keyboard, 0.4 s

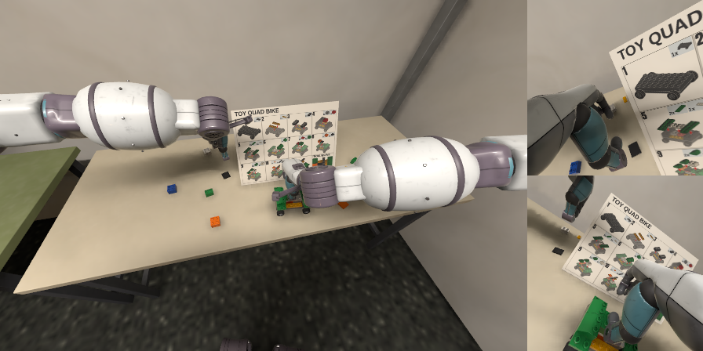R 89 526 384, -2 99 16, -12 -17 98, 25, tips 24 27 135, 25 89 135, 9 55 93. L -167 475 509, 1 100 1, 49 1 -87, 26, tips 24 -26 133, 25 -90 135, 9 -55 93. Base. Head 6 51. Camera 611, 0 77 63, 100 0 0

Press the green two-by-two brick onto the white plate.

R> thumb 0 0 -2
